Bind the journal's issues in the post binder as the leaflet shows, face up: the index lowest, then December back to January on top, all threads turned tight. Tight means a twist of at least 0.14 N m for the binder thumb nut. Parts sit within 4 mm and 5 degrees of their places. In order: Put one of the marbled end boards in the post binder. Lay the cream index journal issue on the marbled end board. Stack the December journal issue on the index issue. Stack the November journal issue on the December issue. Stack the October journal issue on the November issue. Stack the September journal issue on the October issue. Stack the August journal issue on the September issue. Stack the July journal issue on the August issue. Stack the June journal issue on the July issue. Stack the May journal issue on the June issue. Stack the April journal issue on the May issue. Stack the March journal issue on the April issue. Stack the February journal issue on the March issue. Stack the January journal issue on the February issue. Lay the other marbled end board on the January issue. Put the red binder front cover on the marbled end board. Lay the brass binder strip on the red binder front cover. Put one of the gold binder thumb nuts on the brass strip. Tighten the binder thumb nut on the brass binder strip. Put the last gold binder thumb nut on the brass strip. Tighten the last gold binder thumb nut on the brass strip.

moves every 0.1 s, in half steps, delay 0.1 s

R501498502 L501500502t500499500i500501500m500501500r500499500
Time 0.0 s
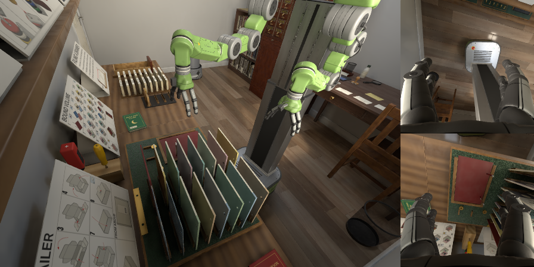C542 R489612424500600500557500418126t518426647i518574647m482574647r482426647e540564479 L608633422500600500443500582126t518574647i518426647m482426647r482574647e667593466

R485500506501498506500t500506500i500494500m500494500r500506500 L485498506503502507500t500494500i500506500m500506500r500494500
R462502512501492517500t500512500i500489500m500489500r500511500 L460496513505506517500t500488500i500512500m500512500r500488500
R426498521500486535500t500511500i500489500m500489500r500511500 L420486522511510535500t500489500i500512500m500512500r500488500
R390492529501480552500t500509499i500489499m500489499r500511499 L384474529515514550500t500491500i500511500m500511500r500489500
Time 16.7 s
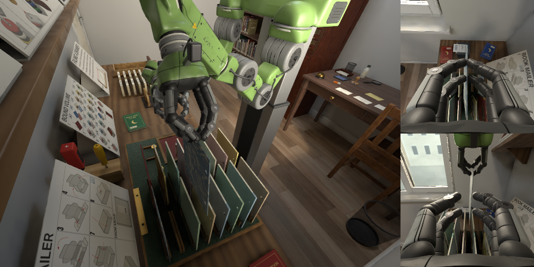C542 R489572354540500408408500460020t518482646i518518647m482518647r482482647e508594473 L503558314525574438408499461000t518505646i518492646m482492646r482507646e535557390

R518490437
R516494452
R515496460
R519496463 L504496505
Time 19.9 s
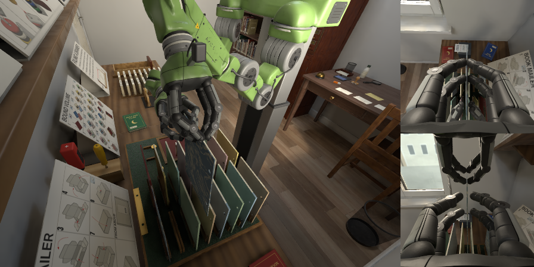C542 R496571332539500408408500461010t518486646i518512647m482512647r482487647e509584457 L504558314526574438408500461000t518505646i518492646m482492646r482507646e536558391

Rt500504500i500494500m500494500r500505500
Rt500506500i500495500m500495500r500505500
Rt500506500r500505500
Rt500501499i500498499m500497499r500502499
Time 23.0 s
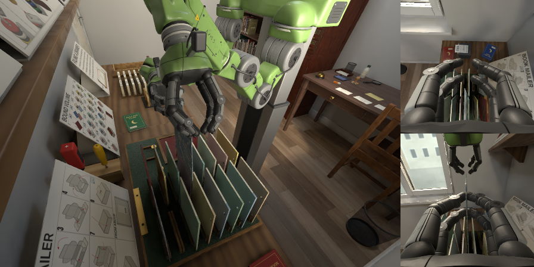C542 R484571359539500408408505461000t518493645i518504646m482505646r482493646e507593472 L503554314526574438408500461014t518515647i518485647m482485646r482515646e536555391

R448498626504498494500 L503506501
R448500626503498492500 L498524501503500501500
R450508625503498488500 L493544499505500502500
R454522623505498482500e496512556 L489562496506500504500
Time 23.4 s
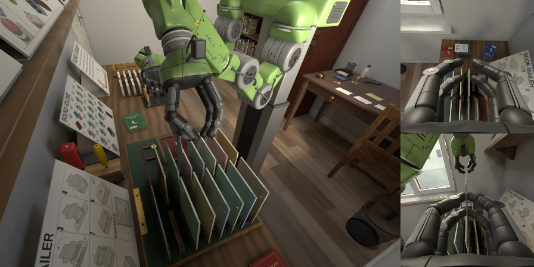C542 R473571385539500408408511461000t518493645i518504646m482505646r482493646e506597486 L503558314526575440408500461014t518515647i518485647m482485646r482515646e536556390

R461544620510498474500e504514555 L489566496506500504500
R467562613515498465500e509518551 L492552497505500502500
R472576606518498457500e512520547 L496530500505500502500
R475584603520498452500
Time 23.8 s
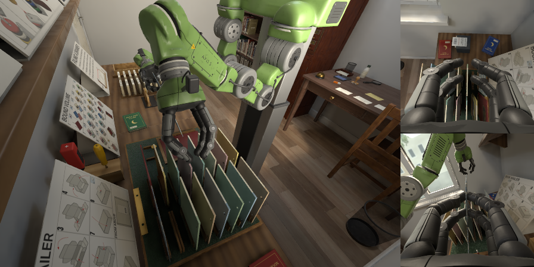C542 R465581409539500408413533463000t518493645i518504646m482505646r482493646e507601499 L501570312525578443408500461014t518515647i518485647m482485646r482515646e535563389

R478590599521498449500
R483598591522498446500 L503498503
R490608577523500444500
R497616558526500440500
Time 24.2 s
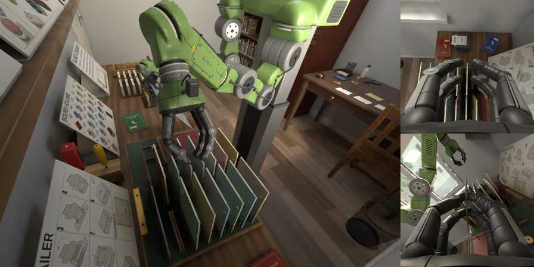C542 R461600428539500408432567471000t518493645i518504646m482505646r482493646e510605507 L500571313524579444408500461014t518515647i518485647m482485646r482515646e535564389

R505620541526498440500
R512618523526498440500
R516616512526500440500
R517610508526500445500
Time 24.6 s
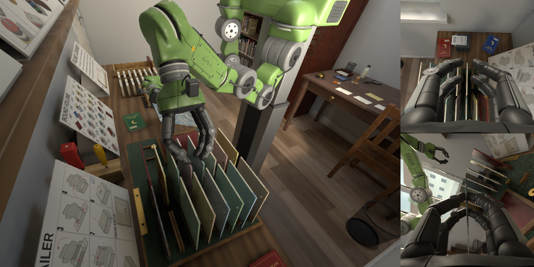C542 R462625436539500408468594486000t518493645i518504646m482505646r482493646e511609510 L500571313524579444408500461014t518515647i518485647m482485646r482515646e536564389

R515592509521500454500t500522487i500466476
R511566506516500467500
R508538503509500481500
R505514502
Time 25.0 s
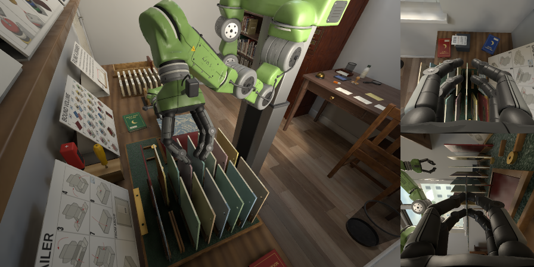C542 R464643437539500408498600499000t518493645i518504646m482505646r482493646e509612509 L500571313524579444408500461014t518515647i518485647m482485646r482515646e536564389

R503504503502500499500
hold
hold
hold
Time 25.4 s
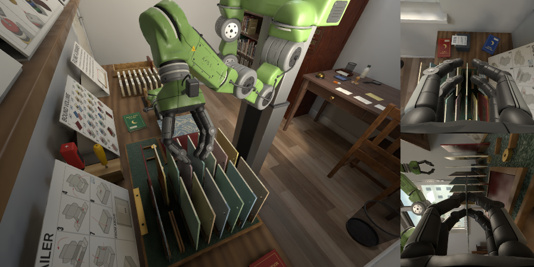C542 R465644437539500408500600500000t518493645i518504646m482505646r482493646e509613509 L500571313524579444408500461014t518515647i518485647m482485646r482515646e536564389

hold
R502498499
hold
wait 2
R507498482502500499500
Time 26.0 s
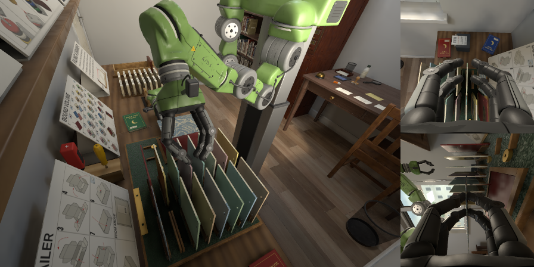C542 R465644436539500408499600500000t518493645i518504646m482505646r482493646e509613509 L500571313524579444408500461014t518515647i518485647m482485646r482515646e536564389

R514498463504498500500
R520498456505498502500
R517500460505498502500 L503500501
R511506475
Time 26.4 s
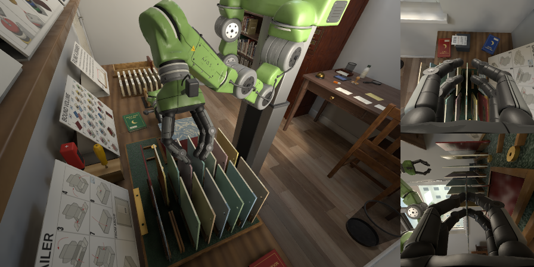C542 R467644429541503409499600503000t518493645i518504646m482505646r482493646e510613507 L500571313524579444408500461014t518515647i518485647m482485646r482515646e536564389

R503510492
R503516501502500499500
R501518502505500502500
R503522501511500506500
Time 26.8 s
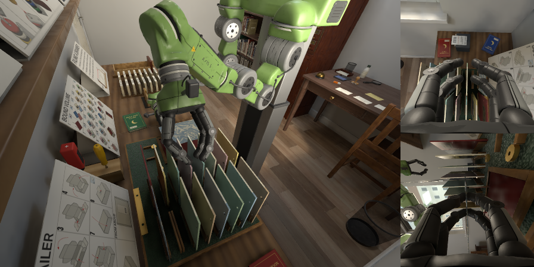C542 R468647427541505409499600505000t518493645i518504646m482505646r482493646e510613506 L500571312524579444408500461014t518515647i518485647m482485646r482515646e536564389

R504526498517500508500
R504530498522500510500
R503532497525500511500
R503528497522500510500t500521488i500464474m500464474r500533478
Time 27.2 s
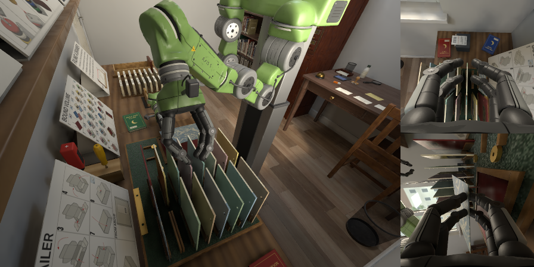C542 R468653426541518410493598517000t518494645i518505647m482506647r482494645e511613506 L500571313524579444408500461014t518515647i518485647m482485646r482515646e536564389

R504522498517502508500
Rt500519489i500463473m500462472
hold
R502498499
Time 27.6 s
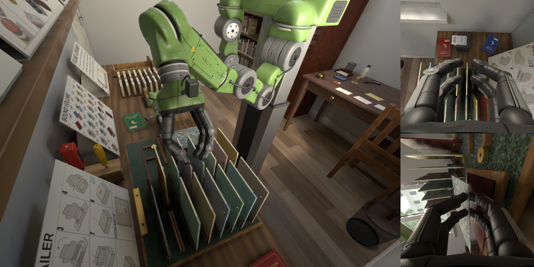C542 R468657426539528412489596526000t518494645i518506647m482506647r482494645e512613506 L500571313524579444408500461014t518515647i518485647m482485646r482515646e535564389

hold
Rt500515492i500471481m500470481r500525485
R504498498502500499500t500505498i500489495m500489495r500509496
Rt500499500i500501500m500501500r500499500
Rt500499500i500501500m500501500r500499500
Rt500498500i500501500m500501500r500498500
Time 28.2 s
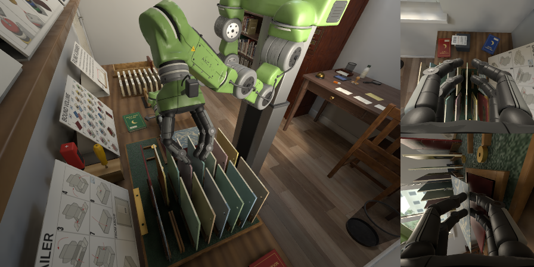C542 R469658426539529413489596527000t518493645i518508648m482508648r482494645e512613506 L500571313524579444408500461014t518515647i518485647m482485646r482515646e535564389

Rt500498500i500501499m500501499r500497500
Rt500494500i500506499m500505499r500494500
Rt500492501i500508499m500507498r500494501
Rt500492501i500506500m500507498r500495501
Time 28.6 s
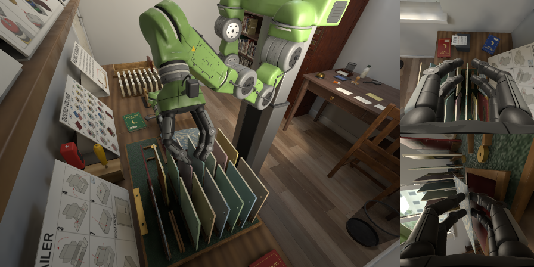C542 R469657426539529413489596527009t518487645i518512647m482513647r482489645e513613506 L501571312524579444408500461014t518515647i518485647m482485646r482515646e536564389

Rt500497501m500503499r500497501
Rt500501501m500501500
R501496502m500499501
R501494502
R502494504r500499500
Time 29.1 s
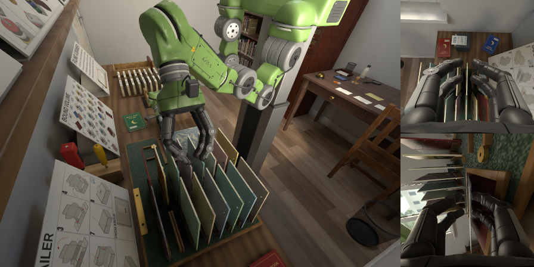C542 R469657426539529413489596527014t518485647i518515647m482516647r482486646e513613506 L500571312524579444408500461014t518515647i518485647m482485646r482515646e536564389

R499494507m500499500
R495496518
R490498526
R489498533
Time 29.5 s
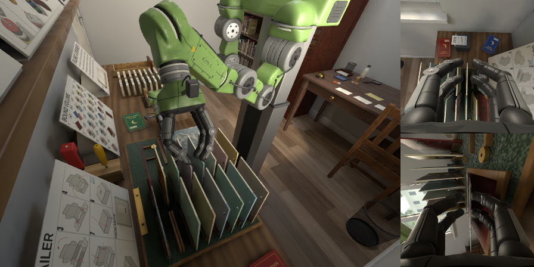C542 R468656427539529413489596527014t518485647i518515647m482516647r482485646e512613506 L500571312524579444408500461014t518515647i518485647m482485646r482515646e536564389

R487494534
R491476528496498502500
R495458519493498503500
R504442509478498510500
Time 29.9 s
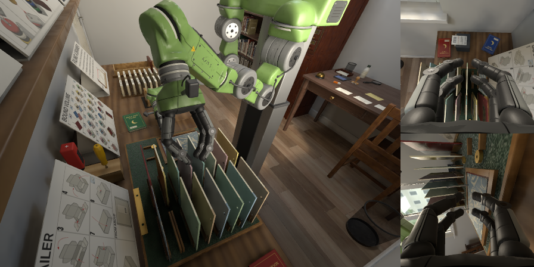C542 R465655433539528412489596526014t518485647i518515647m482515647r482485646e511612508 L500571313524579444408500461014t518515647i518485647m482485646r482515646e536564389

R512434503461496520500
R518430496450494526500
R524432490448494532500
R534444478456496539500
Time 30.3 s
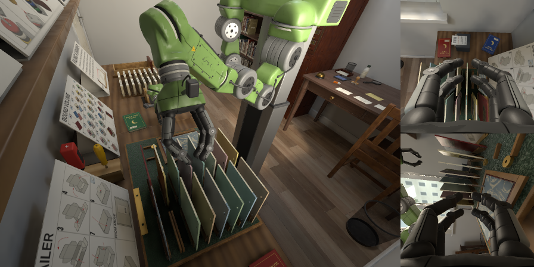C542 R467641434539512409476597503014t518485647i518515647m482515647r482485646e514612510 L501571313524579444408500461014t518515647i518485647m482485646r482515646e536564389

R543458468465498548500
R548468461471498552500
R551472458472498556500
R553476451474500555500
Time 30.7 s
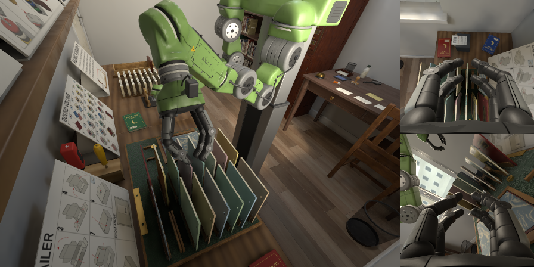C542 R475631428539501408447581478014t518485647i518515647m482515647r482485646e522614510 L500571313524579444408500461014t518515647i518485647m482485646r482515646e535564389

R554480444474500555500
R559488430475500557500
R565496419475500557500
R569502408476500554500
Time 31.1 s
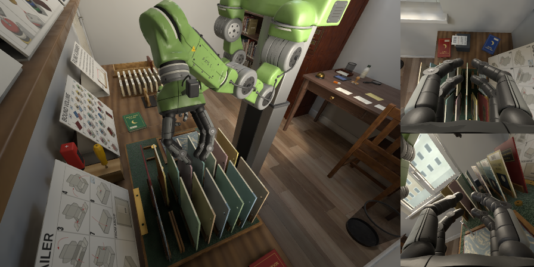C542 R486627415540500408419548465014t518485647i518515647m482515647r482485646e528616509 L500571313524579444408500461014t518515647i518485647m482485646r482515646e535564389

R567506405477500552500
R560506412482500543500
R548506426486502532500
R537504440491502519500
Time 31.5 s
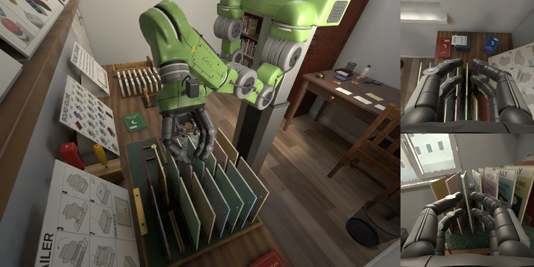C542 R499628396540500408409510460014t518485647i518515647m482515647r482485646e530619506 L500571312524579444408500461014t518515647i518485647m482485646r482515646e535564389

R528502450
R521500458499500503500
R516498467
R510498483
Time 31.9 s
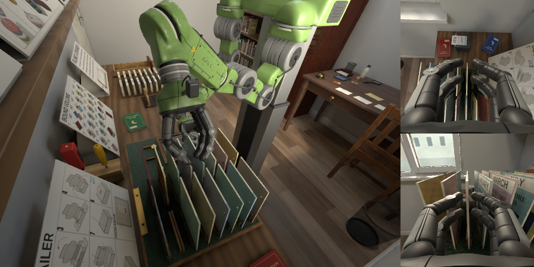C542 R506629384540500408408500460014t518485647i518515647m482515647r482485646e529619501 L500571312524579444408500461014t518515647i518485647m482485646r482515646e535564389

hold
hold
hold
hold
hold
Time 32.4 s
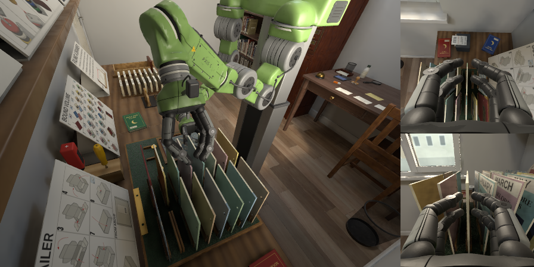C542 R507629381540500408408500460014t518485647i518515647m482515647r482485646e529619500 L501571312524579444408500461014t518515647i518485647m482485646r482515646e535564389

Rt500505500i500494500m500495500r500504500
R501498502
Rt500505500m500495500r500504500
Rt500505500i500494500m500494500r500504500
Rt500505500i500494500m500494500r500504500
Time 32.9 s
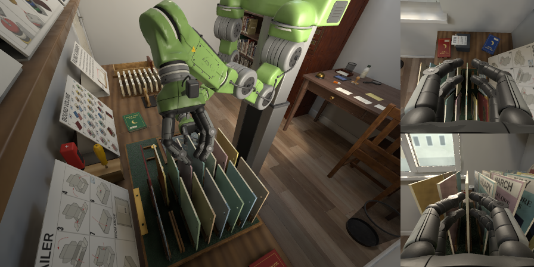C542 R507629381540500408408500460005t518490647i518510647m482511647r482488646e529619500 L500571312524579444408500461014t518515647i518485647m482485646r482515646e535564389

Rt500501500i500499500m500497500r500504501
Rt500500499m500500499r500505500
Rt500511495i500484492m500485493r500513494
Rt500521489i500470483m500472484r500525485
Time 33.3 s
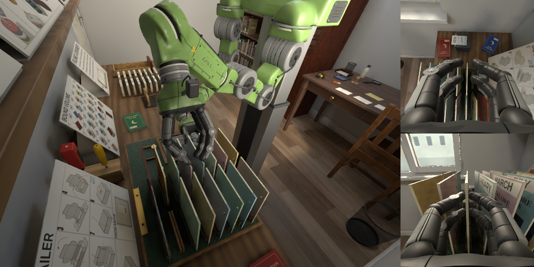C542 R507629381540500408408500460003t518491647i518510648m482510648r482491648e529619500 L500571312524579444408500461014t518515647i518485647m482485646r482515646e535564389

Rt500527484i500461474m500462475r500534476
Rr500533477
Ri500463475m500464476
Rt500525485
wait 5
R499486507
R496466515
